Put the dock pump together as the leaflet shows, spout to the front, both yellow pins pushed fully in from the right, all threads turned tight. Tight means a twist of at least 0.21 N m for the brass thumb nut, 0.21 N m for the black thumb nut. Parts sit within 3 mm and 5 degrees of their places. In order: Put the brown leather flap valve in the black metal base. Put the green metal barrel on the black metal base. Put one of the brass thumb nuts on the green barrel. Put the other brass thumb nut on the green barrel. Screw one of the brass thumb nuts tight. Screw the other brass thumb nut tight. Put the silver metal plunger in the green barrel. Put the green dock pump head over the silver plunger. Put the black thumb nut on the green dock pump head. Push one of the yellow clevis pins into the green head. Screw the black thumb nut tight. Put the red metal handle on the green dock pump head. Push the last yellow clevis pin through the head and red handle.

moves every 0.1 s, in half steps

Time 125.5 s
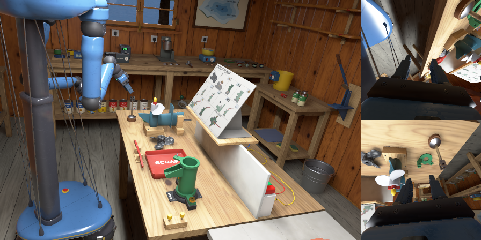C524 R431650678547582533443500582044e396639588 L377690677564566461575436515050e293633637

R484532585
R483534590
R487530578
R490522557
R494510530
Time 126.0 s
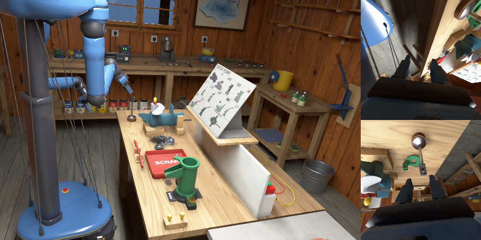C524 R427659700547582533443500582044e397639605 L377690677564566461575436515050e293633637

hold
hold
R501500497
hold
hold
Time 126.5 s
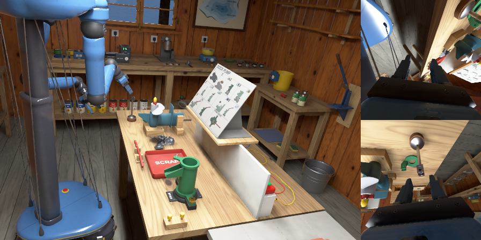C524 R427659701547582533443500582044e397639606 L377690677564566461575436515050e293633637

hold
R509520506
R517540511
R518546512498500501500
R518542512
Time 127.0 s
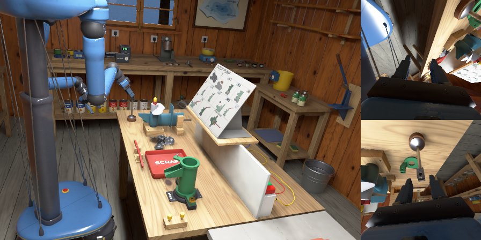C524 R430666703547582533443500582044e398639606 L377690677564566461575436515050e293633637

R515536512
R511532509500500500460
R508520504500500500460
R504506502500500500460
hold
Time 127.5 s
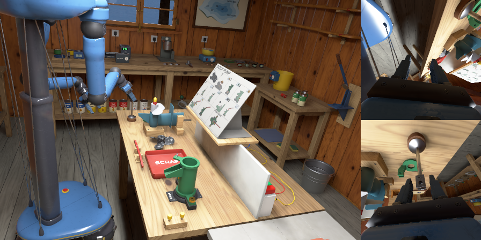C524 R432673705547582532443500582044e398639607 L377690677564566461575436515050e293633637

R500500500
hold
hold
R500500500500500500470
hold
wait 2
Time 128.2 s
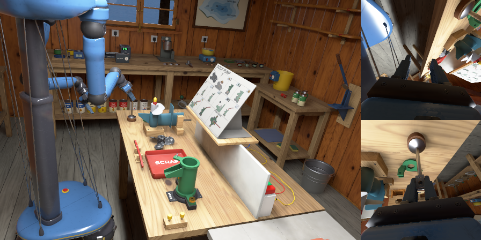C524 R432673705546582533443500582021e398639607 L377690677564566461575436515050e293633637

hold
R502500499
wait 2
R492472488
R481448472500504500500
R480446441503514498500
R483460406503526498500
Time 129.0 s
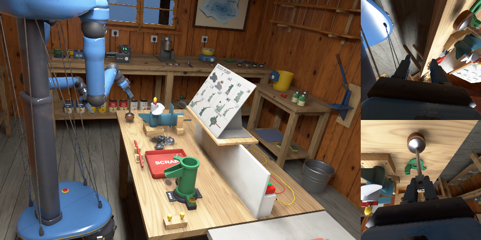C524 R429665695549582529449500586021e398639603 L377690678564566461575436515050e293633637

R489472385502532499500
R495478381502536499500
R506484379501542497500
R517486381500546500500
R528486383500548500500
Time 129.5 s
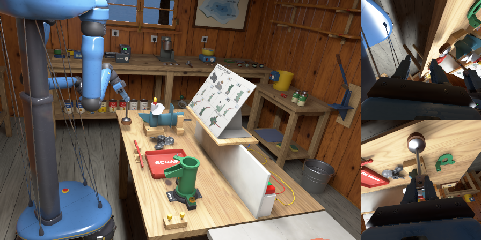C524 R431661662555583509484500599021e397638583 L377690677564566461575436515050e293633637

R539484385501548497500
R550482390501546497500
R558482392500546500500
R565480399501544497500
R570478406501540497500
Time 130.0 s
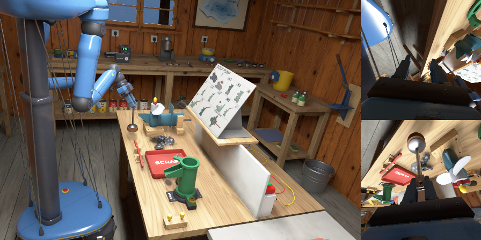C524 R447657633555582485526500596021e389635571 L377690677564566461575436515050e293633637

R573474411499536498500
R576472412499534498500
R578470415501532497500
R579468417501528497500
R580466418499526498500
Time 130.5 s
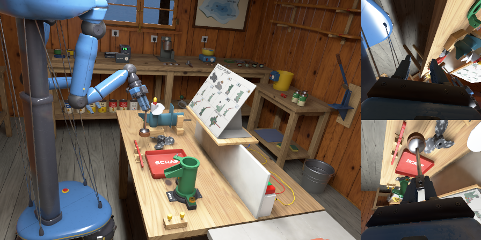C524 R468651609548582469553501585021e380636583 L377690677564566461575436515050e293633637

R580464418499524498500
R579462419501522497500
R576462419501520497500
R576460416499520498500
R575458414499518498500
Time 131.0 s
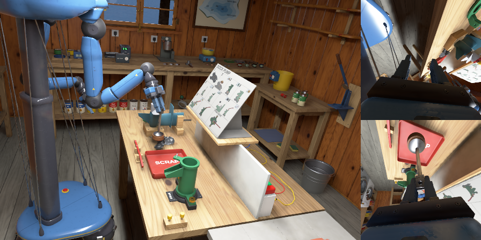C524 R489642587540582460569501572021e398639597 L377690677564566461575436515050e293633637

R572456414501516497500
R570456413501516497500
R567454410498516497500
R565454409498516497500
R562454409499514498500
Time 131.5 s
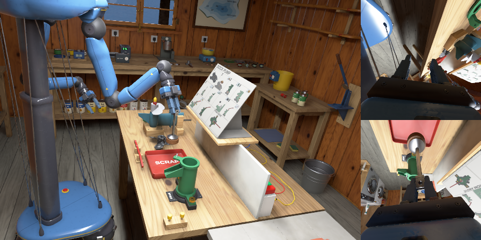C524 R507632562534582454579501561021e423635595 L377690677564566461575436515050e293633637

R558454406499514498500
R553454403499516498500
R550456398499516498500
R545460394499518498500
R538466394499520498500
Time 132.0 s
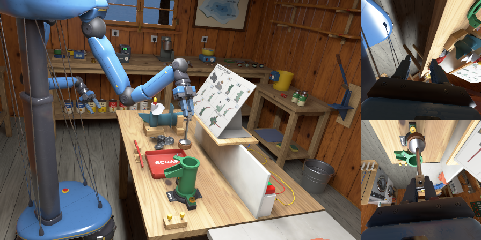C524 R521623535526582449588501547021e444625584 L377690677564566461575436515050e293633637

R528472390499522498500
R519480391499522498500
R510486407499520498500
R504488430499516498500
R500490464
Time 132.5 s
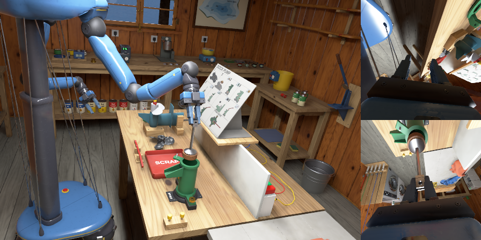C524 R525621510517582445595501531021e453616572 L377690677564566461575436515050e293633637

R499490491499502498500
hold
R499490503
hold
hold
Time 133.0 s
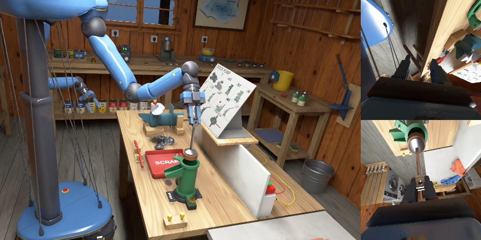C524 R525621510517582445595501531021e453615571 L377690677564566461575436515050e293633637

hold
hold
hold
R497490502
hold
R497492502
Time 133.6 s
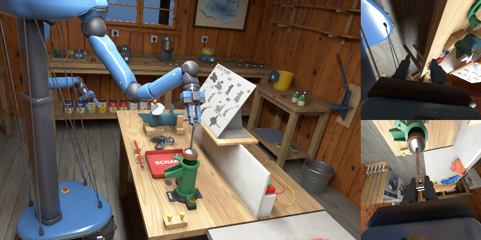C524 R525621510517582445595501531021e453615571 L377690677564566461575436515050e293633637

hold
hold
R501516504499502498500
R502536506
R501538504499502498500
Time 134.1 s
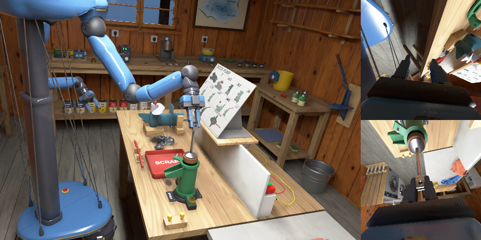C524 R525626511518582445595500530021e452617572 L377690677564566461575436515050e293633637

R499528503
R497532502
R498550501
R498566501
R498574501
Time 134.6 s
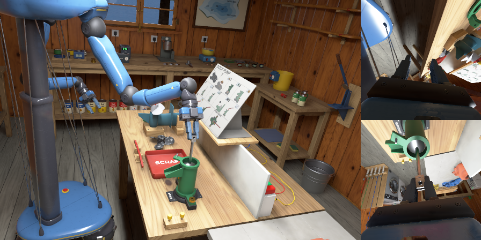C524 R526641511518581445596499529021e447621574 L377690677564566461575436515050e293633637

R497578502
R497574502
R497560502
R497542502
R498530501
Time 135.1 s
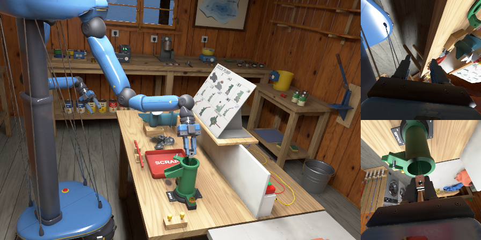C524 R525659511518581445596499529021e443624576 L377690677564566461575436515050e293633637

R498524501
R498512501
R498506501
R497502502
R498502501501500502500
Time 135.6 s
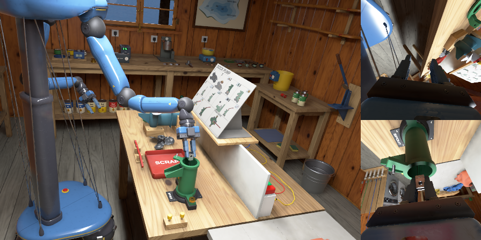C524 R525661511518581444595499530021e443624576 L377690677564566461575436515050e293633637

hold
hold
R496506501500500500524
hold
R497506499
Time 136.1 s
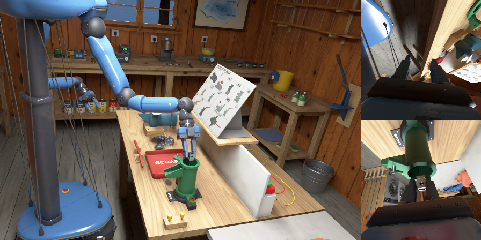C524 R525662511518581444595499530033e443624576 L377690677564566461575436515050e293633637

R500504500501500502500
R502500499
hold
R499492503
R494468516
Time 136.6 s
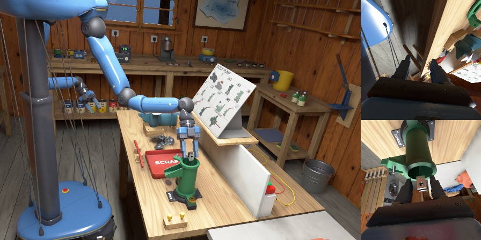C524 R525661511517581445595500530045e443624576 L377690677564566461575436515050e293633637

R490446533
R488448561503496501500
R487460585504494502500
R488474601504490502500
R489486610504488502500
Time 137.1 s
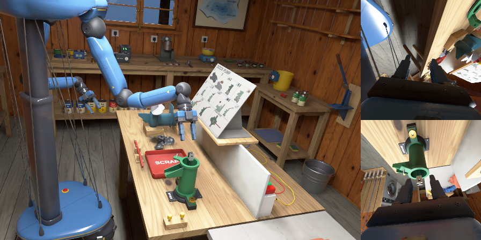C524 R522650532520583448593500536045e439628584 L377690677564566461575436515050e293633637

R490494615504486502500
R491496614503484498500
R491496614502484496500
R491494614501482494500
R491492614503482493500
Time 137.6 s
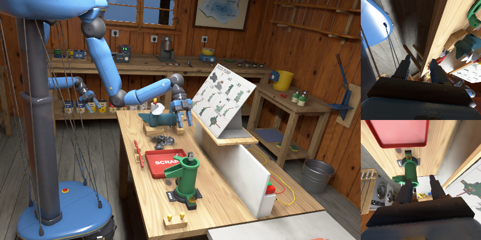C524 R519648564531583453587496550045e430633594 L377690677564566461575436515050e293633637

R490490615503484493500
R491484614503484493500
R490482612504484492500
R487482611506486494500
R487480611506486494500
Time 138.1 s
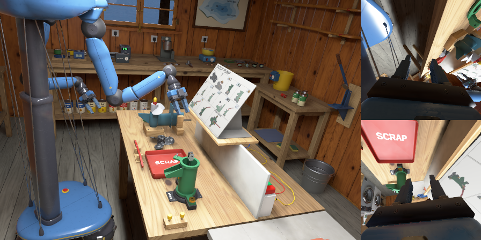C524 R516643595542582461578489561045e424635602 L377690677564566461575436515050e293633637

R487478611507486496500
R486480613507488496500
R486482613508490497500
R486484613509490496500
R487488614511490498500
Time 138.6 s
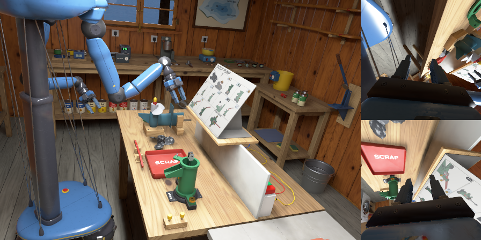C524 R512638626549582472571481568045e424634610 L377690677564566461575436515050e293633637

R484494614510490501500
R482498615508492502500
R481502613509492503500
R481508613511494505500
R480514611509496506500
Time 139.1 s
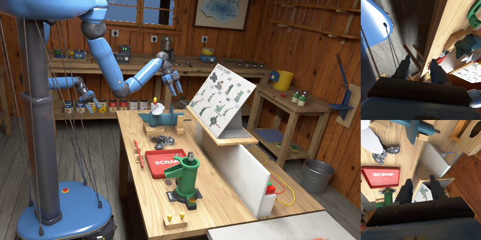C524 R507639658549586482567477571045e427631622 L377690677564566461575436515050e293633637

R476520609509496506500
R472526607507496507500
R470532604507498510500
R465538600505502511500
R459548594503504512500
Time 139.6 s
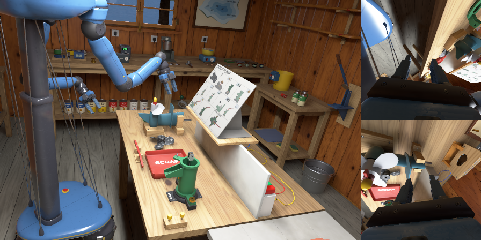C524 R498648686541590486568480570045e428625635 L377690677564566461575436515050e293633637

R454554586503506515500
R445562572501512516500
R436570559498518518500
R429578537498522518500
R427582520497526517500
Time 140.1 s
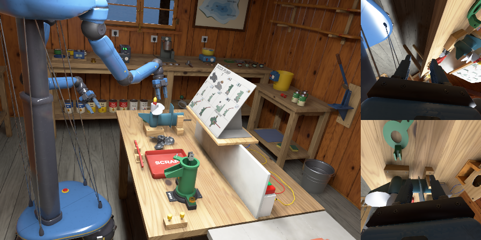C524 R481668702523595479581493558045e427619646 L377690677564566461575436515050e293633637

R430588503499528513500
R436586494502528511500
R450572490504524509500
R465552490502518506500
R482526495
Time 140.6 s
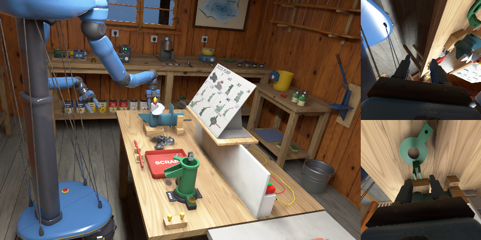C524 R467687701511596475592500539045e423621645 L377690677564566461575436515050e293633637

R494508499501502502500
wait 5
R502500499
hold
hold
R500500500
hold
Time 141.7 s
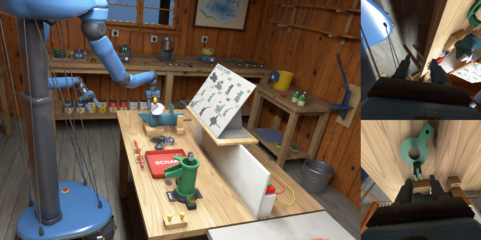C524 R467687701510597476592500539045e423621645 L377690677564566461575436515050e293633637

R499504498
R494520492
R490538485500498500500
R493544486
R499542488
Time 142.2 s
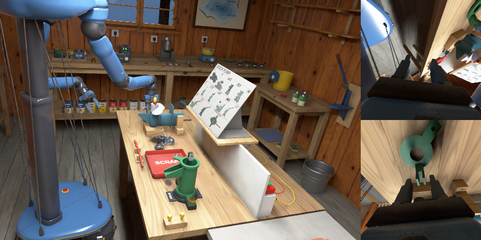C524 R466696698510597476592500540045e422622644 L377690677564566461575436515050e293633637

R505538489
R503534491500500500460
R501520494500500500460
R502508499502500499460
hold
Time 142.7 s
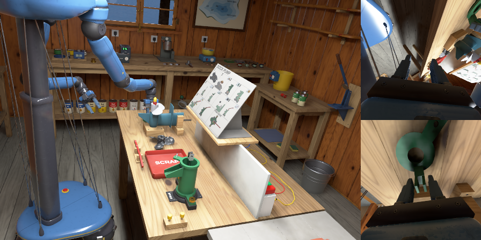C524 R467702697511597476592500540031e423622644 L377690677564566461575436515050e293633637

R499500498500500500462
hold
hold
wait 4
R495470503500498500500
R486442504500492500500
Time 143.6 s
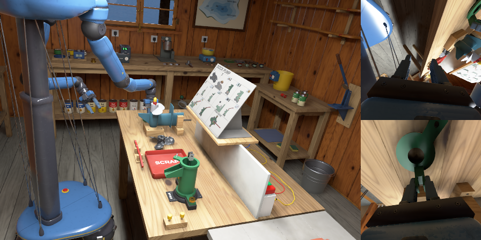C524 R466700696511596475592500540023e423623643 L377690677564566461575436515050e293633637

R461432495503474501500
R432440470501456502500
R420448448500444500500
R421456432500438500500
R433462417500438500500
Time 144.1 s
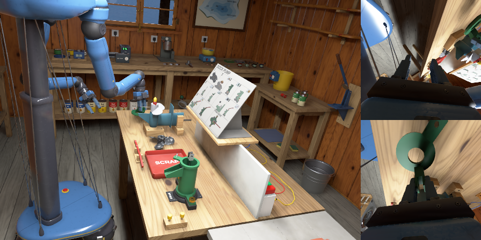C524 R450685687519597483566500575023e408635623 L377690677564566461575436515050e293633637

R448462410500442500500
R460458404500446500500
R473456401500452500500
R488454398500460500500
R504452397500468500500
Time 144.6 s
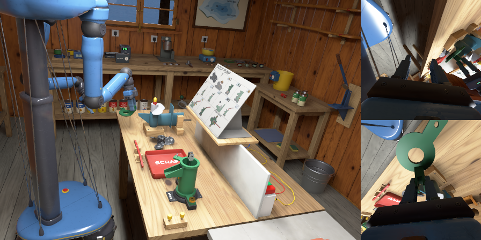C524 R440674660525597494523500597023e395639593 L377690677564566461575436515050e293633637

R523454401500476500500
R541456403500484500500
R559462408500490500500
R572470414500494500500
R580476418
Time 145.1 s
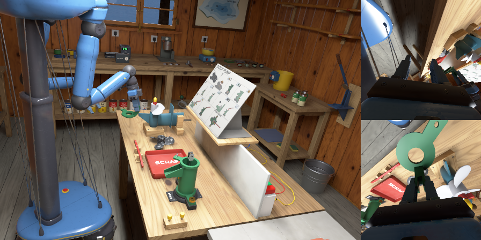C524 R452664634526597498508500600023e383637584 L377690677564566461575436515050e293633637

R587480421
R591482423
R591486423
R591488423
R591488420
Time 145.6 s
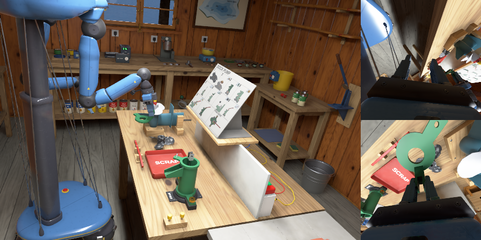C524 R476660613526597498507500600023e391639596 L377690677564566461575436515050e293633637

R590488419500500500500
R587486418500498500500
R584484416499496498500
R581482413500494500500
R576480409498494501500
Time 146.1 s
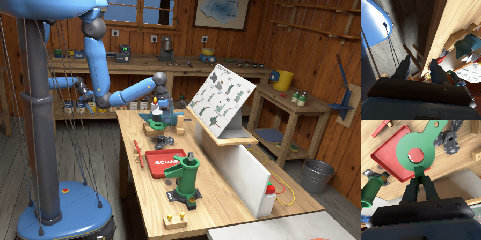C524 R499658591526597500504499600023e413638596 L377690677564566461575436515050e293633637

R574476405498494501500
R569474404500492500500
R563470403500490500500
R558466399500488500500
R551464396500488500500
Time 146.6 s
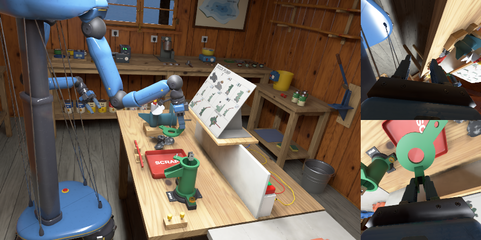C524 R517652565526597502494500600023e434631585 L377690677564566461575436515050e293633637

R546464395500486500500
R543464395500486500500
R543464395498486501500
R542468393498486501500
R541476391500486500500
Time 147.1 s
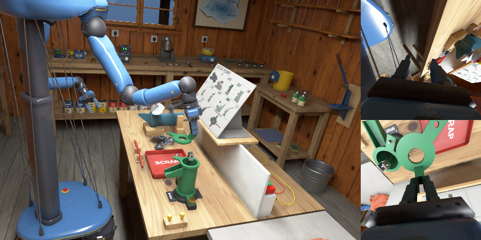C524 R530644536525597506480500598023e450617568 L377690677564566461575436515050e293633637

R539484395500486500500
R534488413498488501500
R525490433498492501500
R513492465
R503492491
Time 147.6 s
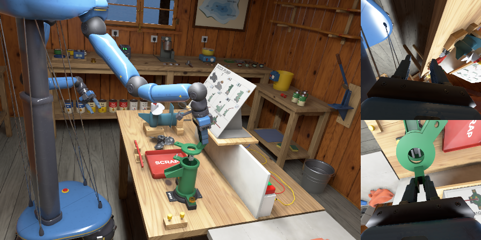C524 R538643515525597508470499595023e458601555 L377690677564566461575436515050e293633637

hold
hold
hold
hold
hold
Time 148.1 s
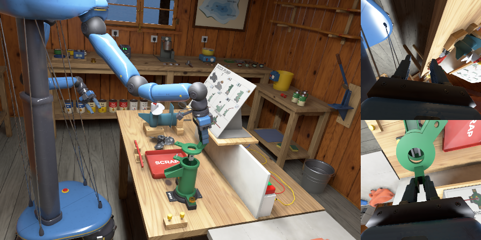C524 R538643515525597508471500596023e458601555 L377690677564566461575436515050e293633637

R497514499500498500500
R496534501499498498500
R496542501
R498534501500500500500
R498526501
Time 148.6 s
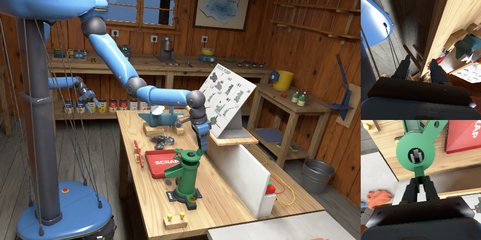C524 R538652515526596508470500595023e457603556 L377690677564566461575436515050e293633637

R497520499
R497520499
R497518499
R496510501
hold
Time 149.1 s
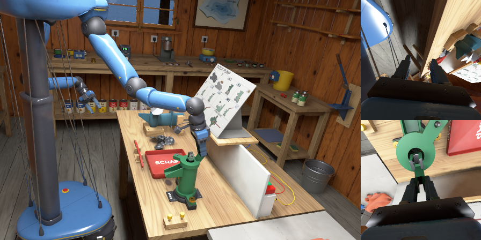C524 R538658515526596508470500595023e457603556 L377690677564566461575436515050e293633637

hold
R498502501500500500516 L484498527495490511494
L467498555488480522490
L454496579483474528500
L445496591479466533500
